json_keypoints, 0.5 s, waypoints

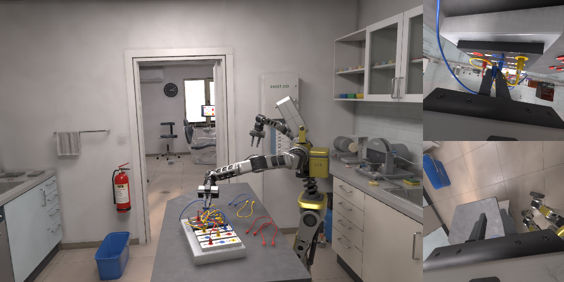R 419 -221 289, 24 0 -97, -88 -42 -22, 32. L 433 648 112, -21 82 -53, -97 -25 -1, 11. Base. Camera -215 1985 679, 41 -90 -15, -91 -41 -4
{"right": {"points": [389.3, -221.2, 405.3, 441.3, -210.3, 294.6, 396.0, -232.1, 283.2]}, "left": {"points": [457.5, 548.7, 175.8, 418.0, 643.7, 112.3, 447.8, 651.3, 112.5]}, "base": [0.0, 0.0, 0.000]}

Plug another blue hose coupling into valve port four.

{"right": {"points": [389.2, -219.8, 405.7, 441.3, -210.1, 295.0, 396.0, -232.2, 283.8]}, "left": {"points": [457.1, 548.2, 165.0, 422.5, 644.5, 101.5, 442.1, 649.5, 101.6]}}
